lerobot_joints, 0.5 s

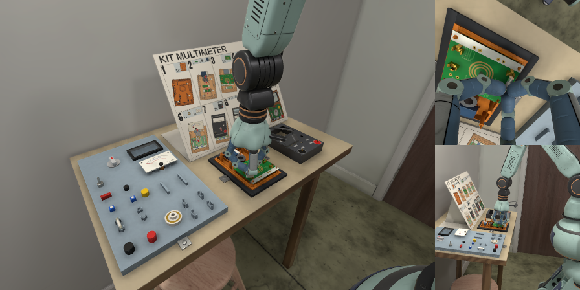R joints 4 31 124 3 17 -102, 389 -25 26, 2 0 -100, -10 100 0, 3, tips 0 -12 133, 7 4 133, -7 5 133. Torso joints 290. Camera 33 255 399, 73 -40 -55, -49 -87 -1
{"j1.pos": 3.6, "j2.pos": 31.2, "j3.pos": 123.6, "j4.pos": 2.6, "j5.pos": 17.1, "j6.pos": -101.5, "grip.pos": 2, "thumb_x.pos": 0.0, "thumb_y.pos": -12.0, "thumb_z.pos": 132.6, "index_x.pos": 6.9, "index_y.pos": 4.4, "index_z.pos": 132.9, "middle_x.pos": -6.7, "middle_y.pos": 4.7, "middle_z.pos": 132.9, "t1.pos": 290.0}

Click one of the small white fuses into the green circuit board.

{"j1.pos": 3.5, "j2.pos": 31.9, "j3.pos": 123.3, "j4.pos": 2.3, "j5.pos": 16.6, "j6.pos": -101.1, "grip.pos": 0, "thumb_x.pos": 0.0, "thumb_y.pos": -8.7, "thumb_z.pos": 130.9, "index_x.pos": 1.7, "index_y.pos": 0.8, "index_z.pos": 129.0, "middle_x.pos": -2.0, "middle_y.pos": 1.0, "middle_z.pos": 129.0, "t1.pos": 290.0}
